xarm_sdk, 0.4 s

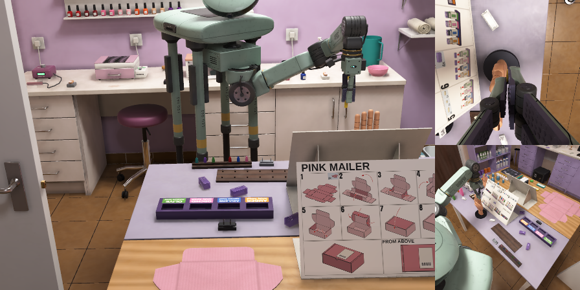R 729 112 288, -1 -1 -100, -84 55 0, 1. Base. Camera 1973 -1147 830, -80 47 -38, 52 86 -4
arm.set_servo_cartesian([729.1, 111.9, 287.8, 179.9, -0.5, -123.2])
arm.set_gripper_position(7)
base.move(0.0, 0.0, 0.0)

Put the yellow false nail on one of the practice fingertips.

arm.set_servo_cartesian([782.9, 168.9, 308.8, 180.0, 0.3, -123.1])
arm.set_gripper_position(0)
base.move(0.0, 0.2, 0.0)
